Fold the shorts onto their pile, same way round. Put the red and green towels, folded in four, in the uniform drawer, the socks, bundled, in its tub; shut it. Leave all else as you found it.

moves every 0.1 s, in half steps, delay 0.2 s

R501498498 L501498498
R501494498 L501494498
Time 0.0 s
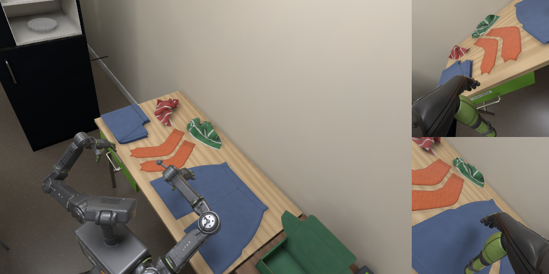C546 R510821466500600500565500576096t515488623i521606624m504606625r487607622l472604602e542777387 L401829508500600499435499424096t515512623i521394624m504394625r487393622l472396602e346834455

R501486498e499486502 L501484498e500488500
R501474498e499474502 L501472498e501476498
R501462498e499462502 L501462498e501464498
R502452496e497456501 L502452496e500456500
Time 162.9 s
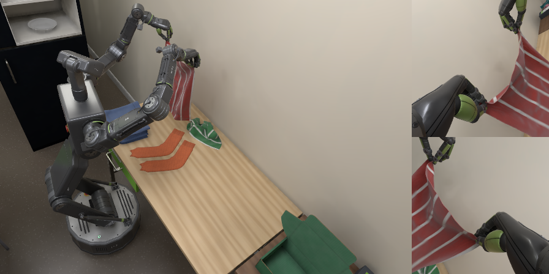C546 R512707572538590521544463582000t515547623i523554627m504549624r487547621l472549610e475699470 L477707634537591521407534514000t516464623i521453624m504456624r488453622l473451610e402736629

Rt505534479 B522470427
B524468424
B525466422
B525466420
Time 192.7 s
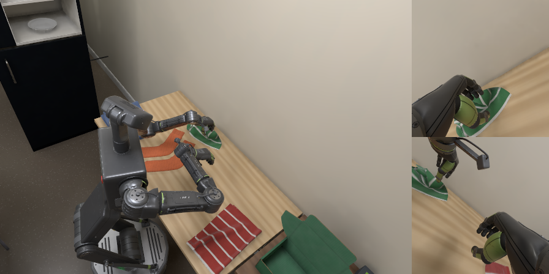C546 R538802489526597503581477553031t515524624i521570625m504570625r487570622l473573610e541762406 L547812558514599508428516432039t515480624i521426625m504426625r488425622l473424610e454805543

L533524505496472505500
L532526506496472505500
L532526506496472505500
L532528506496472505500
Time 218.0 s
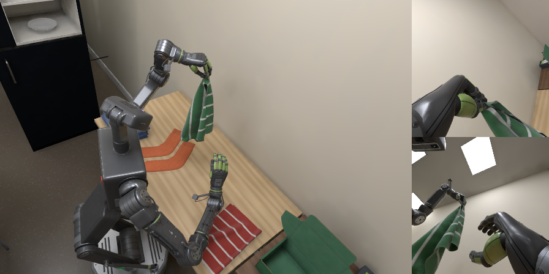C546 R546766468489475596512404476052t515513624i521580625m504581625r487581622l473582610e522796361 L526681514557582508418556514000t515461625i522451625m504452626r487453622l472451609e469717556

R491488505530488497500 L492492479501508498500
R491490505525490498500 L493492481501508498500
R492492503518494500500 L495494487500506500500
R496494500509496500500 L497496492
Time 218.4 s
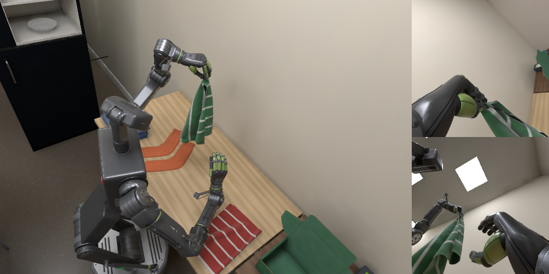C546 R545764469480454586513411456052t515513624i521580625m504581625r487581622l473582610e523800373 L525680509558581504420557520000t515461625i522451625m504452626r487453622l472451609e470716554

hold
hold
L497498496
hold
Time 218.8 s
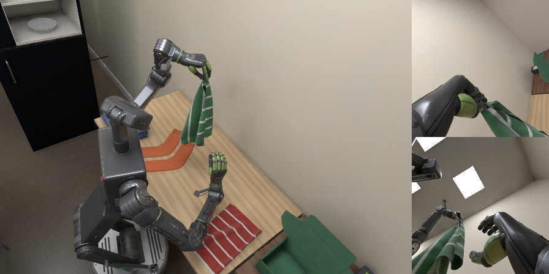C546 R544763469477447582515415449052t515513624i521580625m504581625r487581622l473582610e523801378 L525679508558581503421557522000t515461625i522451625m504452626r487453622l472451609e470716554

hold
hold
R499496497
hold
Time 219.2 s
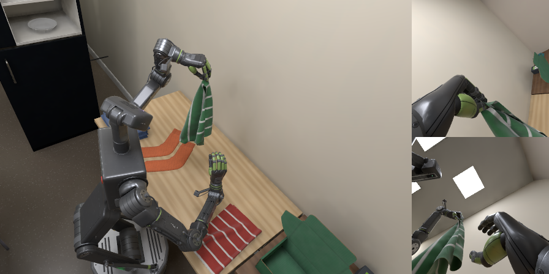C546 R544763469477447582515415449052t515513624i521580625m504581625r487581622l473582610e523801378 L525679508558581503420557522000t515461625i522451625m504452626r487453622l472451609e470716554

hold
hold
hold
hold
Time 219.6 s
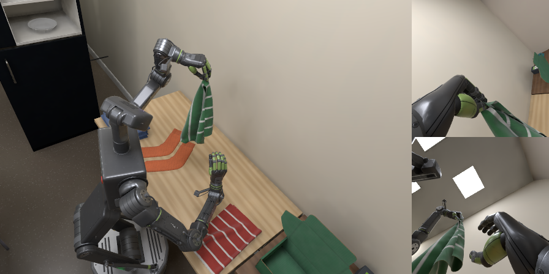C546 R544762469477447582515415449052t515513624i521580625m504581625r487581622l473582610e523801378 L525679508558581503420557522000t515461625i522451625m504452626r487453622l472451609e470716554

hold
hold
hold
hold
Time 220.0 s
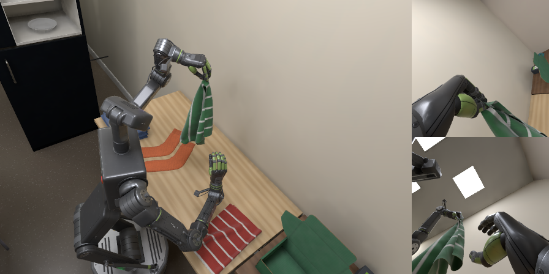C546 R544762469477447582515415449052t515513624i521580625m504581625r487581622l473582610e523801378 L525679508558581503420557522000t515461625i522451625m504452626r487453622l472451609e470716554

R498498499
hold
hold
hold
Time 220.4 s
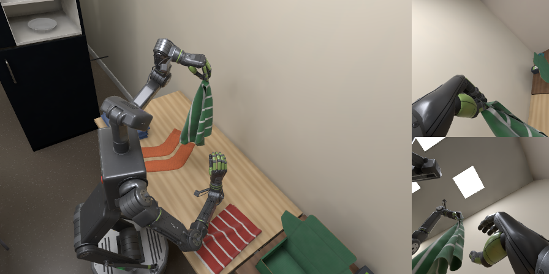C546 R544762469477447582515415449052t515513624i521580625m504581625r487581622l473582610e523801378 L525679508558581503420557522000t515461625i522451625m504452626r487453622l472451609e470716554

hold
hold
hold
hold
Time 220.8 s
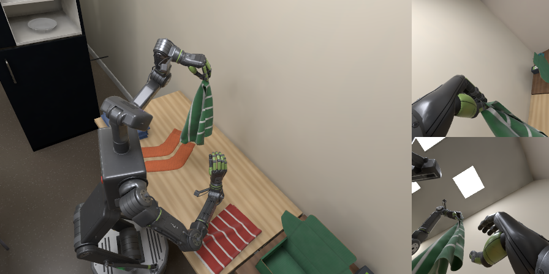C546 R544762469477447582515415449052t515513624i521580625m504581625r487581622l473582610e523801378 L525679508558581503420557522000t515461625i522451625m504452626r487453622l472451609e470716554

hold
hold
hold
hold
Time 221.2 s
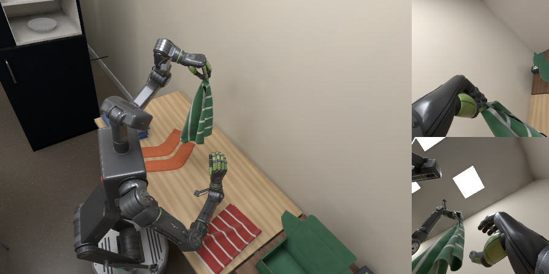C546 R544762469477447582515415449052t515513624i521580625m504581625r487581622l473582610e523801378 L525679508558581503420557522000t515461625i522451625m504452626r487453622l472451609e470716554

hold
hold
hold
hold
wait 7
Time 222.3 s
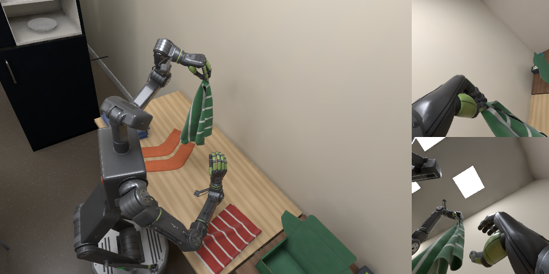C546 R544762469477447582515415449052t515513624i521580625m504581625r487581622l473582610e523801378 L525679508558581503420557522000t515461625i522451625m504452626r487453622l472451609e470716554

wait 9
R498498504502500501500t500505500i500496500m500496500r500496500l500498500
R499498513504498502500i500495500m500495500r500495500l500497500
R496496522506498501500m500495500r500495500l500497500e506498534
R495496529508496502500t500509499i500496500m500498500l500497500
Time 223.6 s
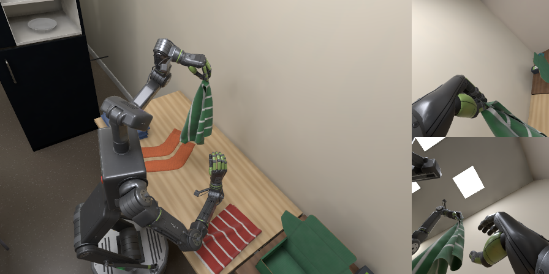C546 R544762469477447581515415449051t515514624i521580625m504580625r487581622l473582610e523801378 L525679508558581503420557522000t515461625i522451625m504452626r487453622l472451609e470716554

R494496531508496502500t500499500i500499500
R494494531508496502500t500508499i500495500m500497500
R494492528508496502500t500497500i500501500m500499500
R494494528509496504500 L497498496
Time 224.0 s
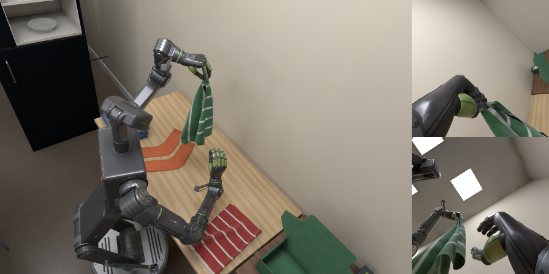C546 R544762475476442578518419445038t515522624i521574625m504576625r487576622l472578610e523802387 L525679508558581503420557522000t515461625i522451625m504452626r487453622l472451609e470716554

R492494527509496504500m500501500
R491494529508496502500
R489492528506496501500
R489492528505496503500
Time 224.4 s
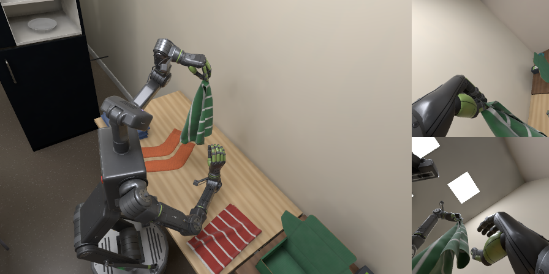C546 R542761482475436573521423440040t515520624i521575625m504575625r487576622l472578610e522802397 L525679508558581503420557522000t515461625i522451625m504452626r487453622l472451609e470716554

R488492525505498503500
R489492524505498503500
R489492519505498503500
R491494514504498502500
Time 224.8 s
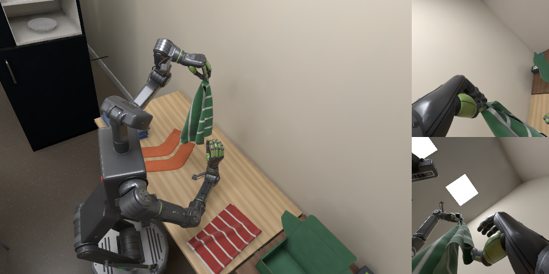C546 R540760489474433569524426437041t515519624i521575625m504575625r487576622l472578610e521802406 L525679508558581503420557522000t515461625i522451625m504452626r487453622l472451609e470716554

R496496505
hold
hold
hold
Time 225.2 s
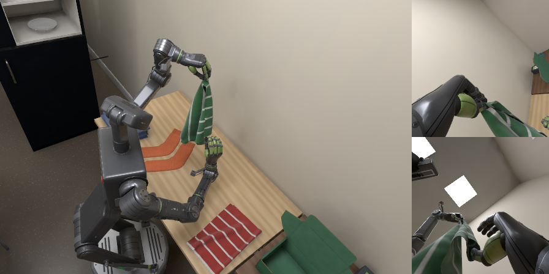C546 R539759492474430567526428435041t515519624i521575625m504575625r487576622l472578610e520801411 L525679508558581503420557522000t515461625i522451625m504452626r487453622l472451609e470716554

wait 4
R497498496
hold
hold
R497492496
R497486496
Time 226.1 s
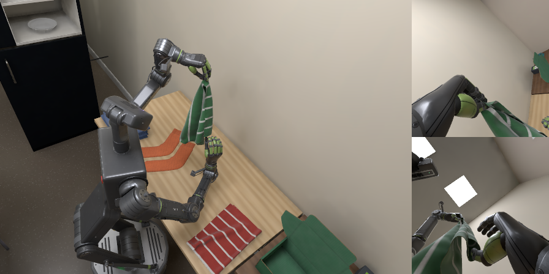C546 R539759492474431567526428436041t515519624i521575625m504575625r487576622l472578610e519801410 L525679508558581503420557522000t515461625i522451625m504452626r487453622l472451609e470716554

R500478496501500498500
R500474496
R497470496
R497472496
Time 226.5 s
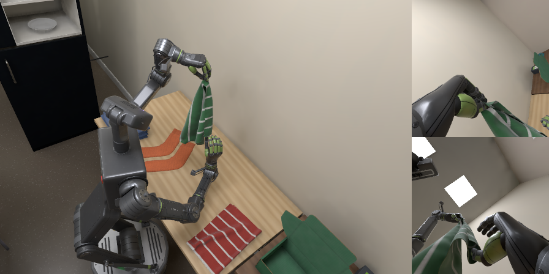C546 R539756492473431567526428435041t515519624i521575625m504575625r487576622l472578610e520801410 L525679508558581503420557522000t515461625i522451625m504452626r487453622l472451609e470716554

R498476495
R500484496
R499490497
hold
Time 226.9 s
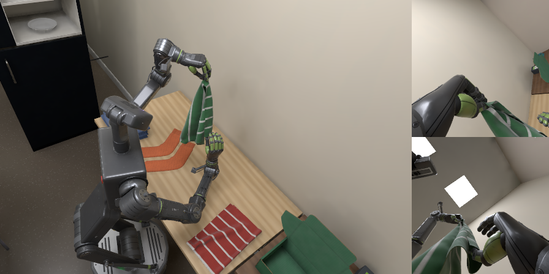C546 R539751492473431567525428435041t515519624i521575625m504575625r487576622l472578610e521800409 L525679508558581503420557522000t514461625i522451625m504452626r487453622l472451609e470716554

hold
hold
R496496498t500504500i500495500m500495500r500495500l500497500
R494494499
R494494499i500495500m500495500r500495500l500497500
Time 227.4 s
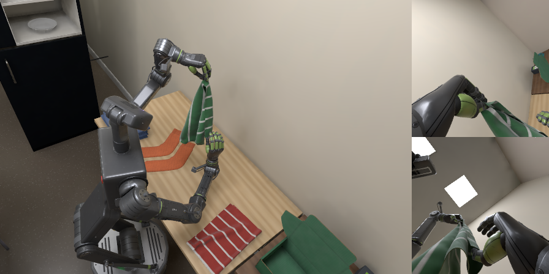C546 R539750492473431567525428435041t515519624i521575625m504575625r487576622l472578610e522800409 L525679508558581503420557522000t514461625i522451625m504452626r487453622l472451609e470716554

R496494500t500503500i500495500m500495500r500495500l500496500
R496496498t500503500i500495500m500495500r500495500
Ri500495500m500495500r500495500l500496500
Rt500503500i500495500m500495500r500495500l500496500
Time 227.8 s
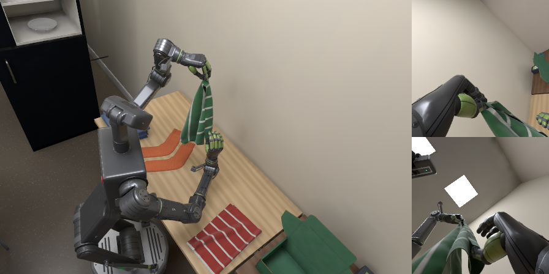C546 R538749493473431567526428435030t515523624i521568625m504568625r487569622l472573610e522800409 L525679508558581503421557522000t514461625i522451625m504452626r487453622l472451609e470716554

Rt500503500i500495500m500495500r500495500l500495500
Rt500503500i500495500m500495500r500495500l500495500
Rt500503500i500495500m500495500r500495500l500494500
Rt500503500i500495500m500495500r500495500l500494500
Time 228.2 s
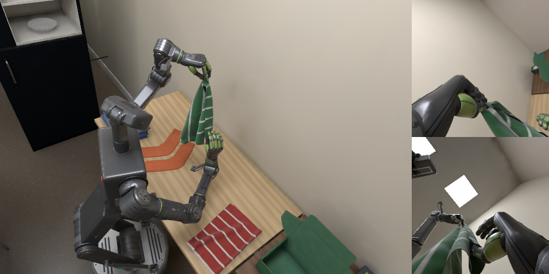C546 R538749493473431567526428435020t515527624i521562625m504562625r487563622l472568610e522800409 L525679508558581503420557522000t514461625i522451625m504452626r487453622l472451609e470716554

Rt500504500i500495500m500495500r500495500l500494500
Rt500504500i500494500m500495500r500494500l500494500
Rt500504500i500494500m500495500r500494500l500494500
Rt500504501i500494500m500495500r500494500l501494500
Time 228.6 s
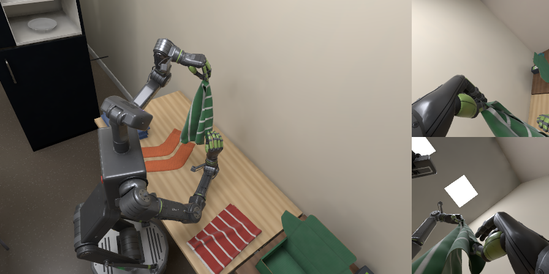C546 R538749493473431567526428435011t515530624i521556626m504556625r487557622l472561610e522800409 L525679508558581503420557522000t514461625i522451625m504452626r487453622l472451609e470716554

Rt499504501i500494499m500495500r500494500l501494500
Rt499505500i500495499m500495500r500495500l500494499
Rt500507500i500496499m500496500l500494499
Rt500508499
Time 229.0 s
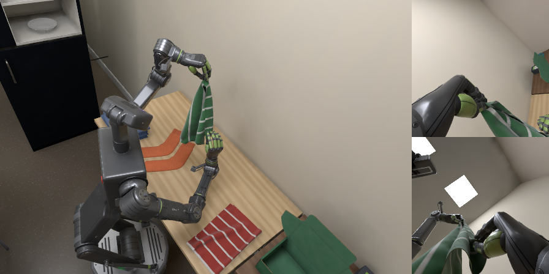C546 R538749493473431567526428435000t515535625i521550626m504550626r487549622l473553610e522800409 L525679508558581503420557522000t514461625i522451625m504452626r487453622l472451609e470716554

Rt500509499
Rt502519494i499490497m500494497
Rt504533485i498483492m501490494
Rt506543476i497476488m501487492
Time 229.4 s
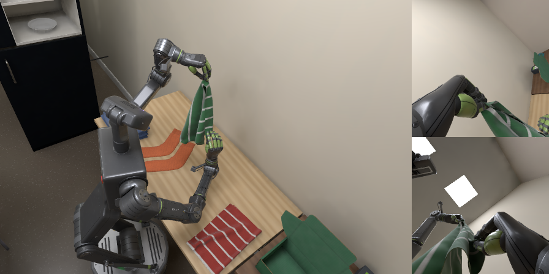C546 R538749493473431567526428435000t515536626i521550626m504549627r487547622l472549609e522800409 L525679508558581503420557522000t514461625i522451625m504452626r487453622l472451609e470716554

hold
hold
hold
hold
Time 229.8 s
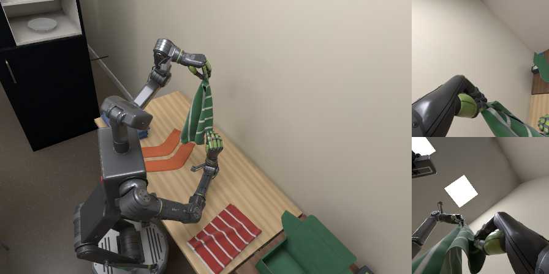C546 R538749493473431567526428435000t514539625i522550626m505548626r487547622l472548609e522800409 L525679508558581503420557522000t514461625i522451625m504452626r487453622l472451609e470716554

hold
R501492489496502498500e512492484 L497498496
R503486479488506497500 L496498498
R506482469481510493500 L497498501
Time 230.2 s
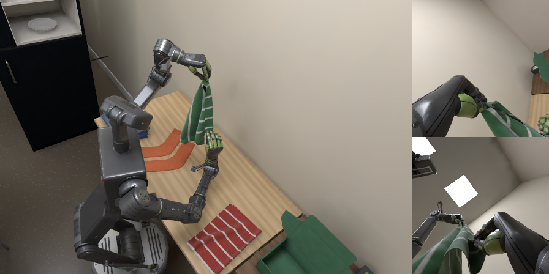C546 R538749492473431567525428436000t514539625i522550626m505548626r487547622l472548609e522800409 L525679508558581503420557522000t514461625i522451625m504452626r487453622l472451609e470716554

R504478464476512491500 L497498501
R504476462474512490500 L496500503
R504476464474512490500t506539478 L497500505
R502474468473512492500 L498502508
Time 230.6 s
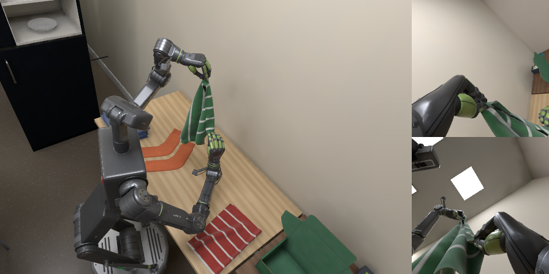C546 R539745487475444579517417446000t514540625i522550626m505548626r487547622l472548609e526798396 L525679509558581503420557522000t514461625i522451625m504452626r487453622l472451609e470716554

R500474471473512492500 L498502510
R498474475475512493500 L498502510500502500500
R497474479473510496500 L498502510
R495474482473508501500 L499504513498504504500
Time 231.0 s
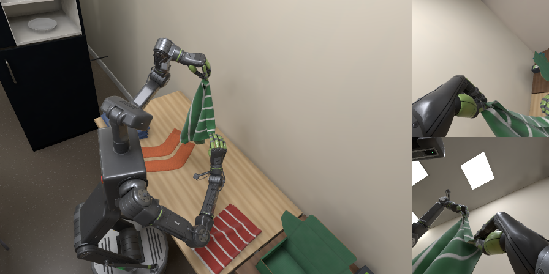C546 R540741481480463591507407464000t514540625i522550626m505548626r487547622l472548609e529793379 L525680511559581503421557522000t514461625i522451625m504452626r487453622l472451609e469717556

R495472482473508505500 L499506515497506505500
R495472482472508509500 L500510518497506507500
R492472483470508508500 L501512521497508507500
R492472485471506506500 L503514521497508507500
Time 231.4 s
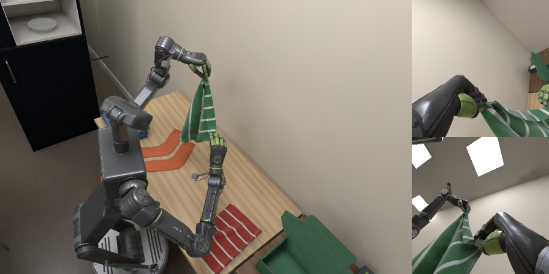C546 R539736478487483598506402484000t514540625i522550626m505548626r487547622l472548609e530787367 L525682515556583499420555524000t514461625i522451625m504452626r487453622l472451609e468720557

R493470486472506507500 L503516521497506505500
R493472488472508509500 L502518523497506505500
R493472488472508509500 L503518526497506507500
R492472489472508509500 L504518524497506507500
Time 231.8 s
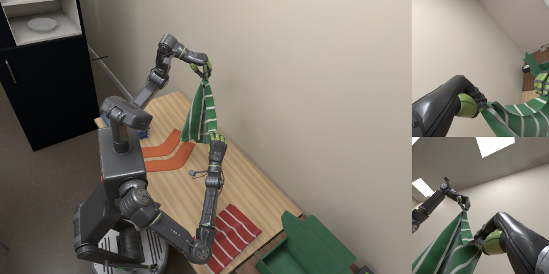C546 R538731475492505600512401506000t514540624i522551626m505548626r487547622l472548609e530781358 L526686519552585494418551527000t514461625i522451625m504452626r487453622l472451609e468723559

R491474491472506509500 L505520522498506508500
R491476491472506509500 L505520522497506507500
R493474492472508507500 L505520522497506505500
R492476494475510510500 L503518521497506505500
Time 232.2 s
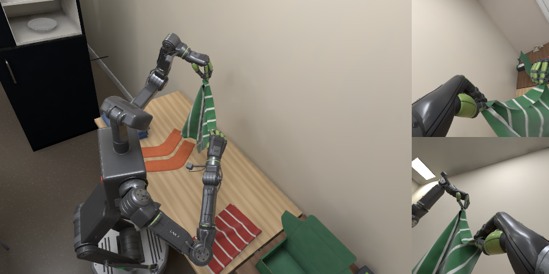C546 R537727473496527596519406527000t515541624i522551626m505548626r487547622l472548609e531777356 L527691525546588490417547530000t514460625i522451625m504452626r487453622l472451609e466727561

R490478493478512514500 L502518519497506505500
R490482493483514518500 L502518519497504505500
R491482496486516520500 L503518517497504507500
R491482496488518521500 L503518517499504506500
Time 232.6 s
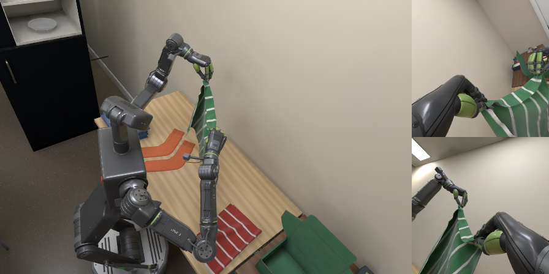C546 R536723472500544590530414542000t515541624i522551626m505548626r487547622l472548609e534770357 L528696530542590486416544532000t514460625i522451625m504452626r487453622l472451609e466731563

R491482496488520521500 L505518518499504506500
R491482496487520523500 L503518517497504505500
R490482498487518523500 L504518515497504505500
R487484499488518521500 L504520515497502505500
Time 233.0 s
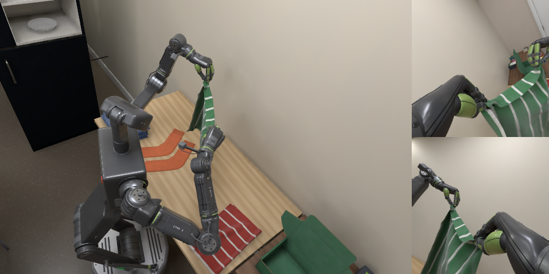C546 R534720471505552585550425544000t515541624i522551626m505548626r487547622l472548609e538765363 L529700534537591483415541534000t514460625i522451625m504452626r487453622l472451609e465734563

R489484499488518521500 L504520515497502505500
R489484499488518521500 L504520515497504505500
R489486499487518523500 L504520515497504505500
R489486499487518523500 L502520514497504505500
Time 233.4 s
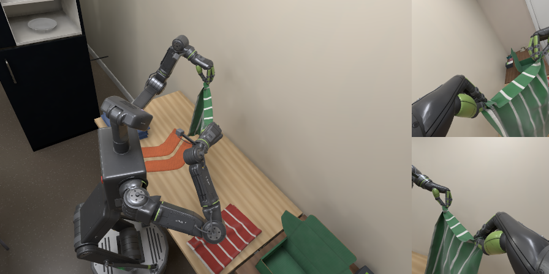C546 R533718471506561579567439542000t515541624i522551626m505548626r487547622l472548609e542754370 L530705538533592480414538535000t514460625i522451625m504452626r487453622l472451609e464737564

R489486499488518521500 L502520514497504507500
R489486499488518521500 L505520513499504506500
R490488502488518521500 L506520511499504506500e495508502
R493490501490516517500 L505516509
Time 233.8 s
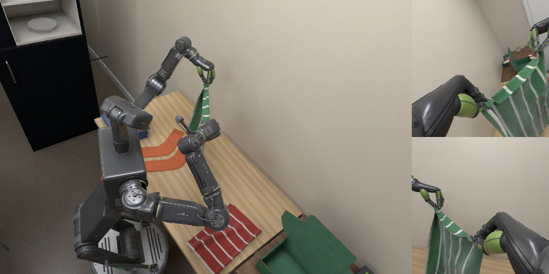C546 R531715472506569572581455537000t515541624i522551626m505548626r487547622l472548609e543742377 L531710542527593476414535537000t514460625i522451625m504451626r487453622l472451609e464739565

R494492499492510512500 L501510507499502502500
hold
R498498495499502502500
R498498495
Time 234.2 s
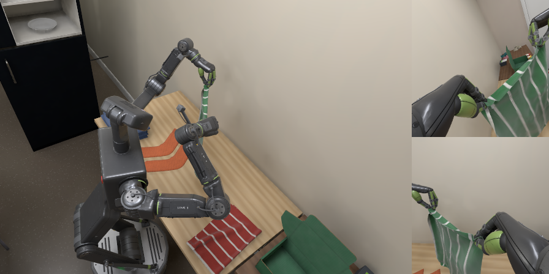C546 R529714473504574567589467531000t515541624i522551626m505549626r487547622l472548609e543733384 L532714545524594475413533538000t514460625i522450625m504451626r487453622l472451609e463741565

hold
L496498498500500500500
hold
hold
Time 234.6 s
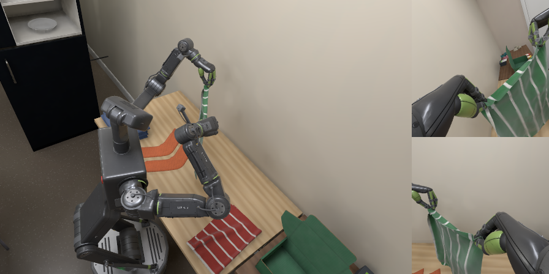C546 R529714472504574567590468531000t515541624i522551626m505549626r487547622l472548609e543733384 L532714544524594475413533538000t514460625i522450625m504451626r487453622l472451609e463741565

hold
hold
hold
hold
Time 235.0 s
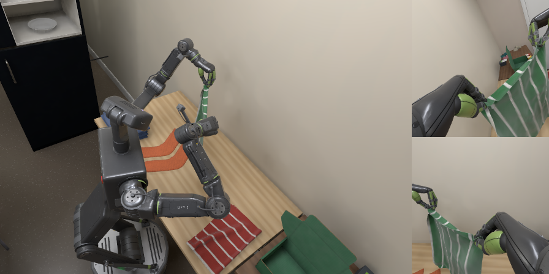C546 R529714473504574567589468531000t515541624i522551626m505549626r487547622l472548609e543733384 L532714545524594475413533538000t514460625i522450625m504451626r487453622l472451609e463741565

hold
hold
hold
hold
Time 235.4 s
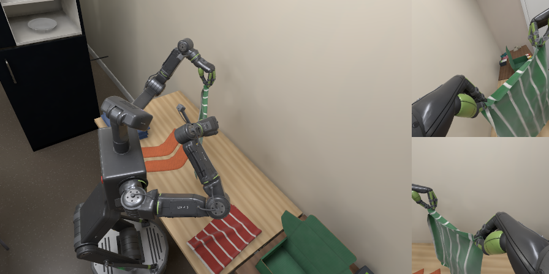C546 R529714473504574567590468531000t515541624i522551626m505549626r487547622l472548609e543733384 L532714544524594475413533538000t514460625i522450625m504451626r487453622l472451609e463741565

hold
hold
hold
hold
